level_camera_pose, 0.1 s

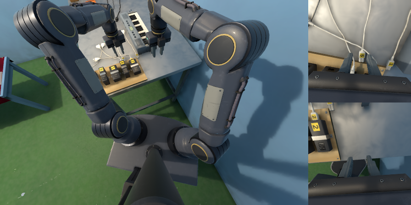R 20 439 465, 0 100 0, 92 0 40, 34. L -229 518 553, 0 100 -1, 85 1 52, 35. Camera 571, 0 93 36, 100 0 0
R505610366500600500592500540034 L443629388500600499585501552035

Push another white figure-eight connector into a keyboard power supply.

L444631390500600500585500553035
